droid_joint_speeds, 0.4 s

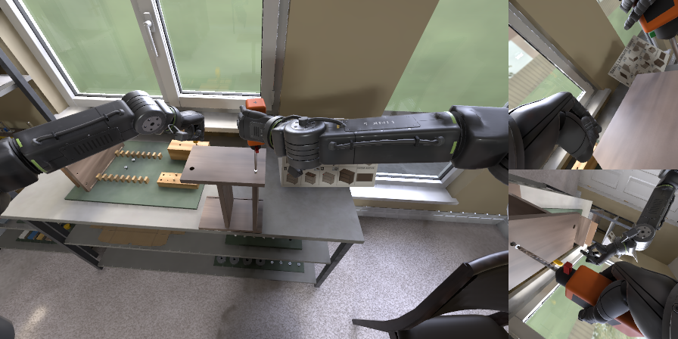R joints 100 30 -106 113 15 -42 12, 577 35 1198, 94 -1 -34, -1 100 -5, 28, tips 12 16 106, 20 66 109, 4 48 100, -10 47 98, -28 70 93. L joints 81 54 -84 97 66 -44 25, 619 198 1108, 18 -9 -98, -89 42 -20, 0, tips 18 -37 68, 15 -39 104, 5 -37 62, -8 -34 56, -19 -32 51. Torso joints 840. Base. Head 4 47. Camera 131 7 1510, 68 5 -73, 7 -100 0

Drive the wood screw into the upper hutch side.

[-0.01, 0.00, 0.00, -0.01, -0.01, 0.01, 0.00, 0.84, 0.000, 0.000, 0.000, 0.000, 0.000, 0.000, 0.000, 0.000, 0.000, 0.000, 0.000, 0.000, 0.000, 0.000, 0.000, 0.00, 0.00, 0.00, 0.00, 0.00, 0.00, 0.00, 1.00, 0.000, 0.000, 0.000, 0.000, 0.000, 0.000, 0.000, 0.000, 0.000, 0.000, 0.000, 0.000, 0.000, 0.000, 0.000, 0.000, 0.000, 0.000, 0.000, 0.00, 0.00]
